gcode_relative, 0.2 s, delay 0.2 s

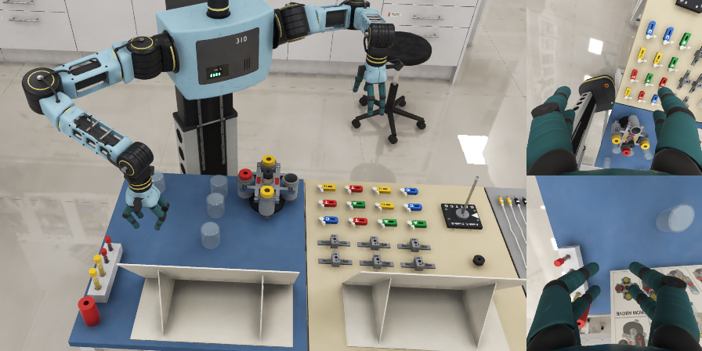R 360 -362 174, 0 1 -100, 55 83 1, 39, tips 18 -28 131, 19 28 131, -19 28 131, -19 -28 131. L 303 389 305, 0 0 -100, 96 -26 0, 112, tips 19 66 131, 19 -66 131, -19 -66 131, -19 66 131. Base. Camera 1329 -541 1226, -64 35 -68, 46 89 2

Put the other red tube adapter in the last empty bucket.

T1 G91 G1 X25.2 Y-46.1 Z-0.4 A0.0 B0.1 C-8.9 S39.6
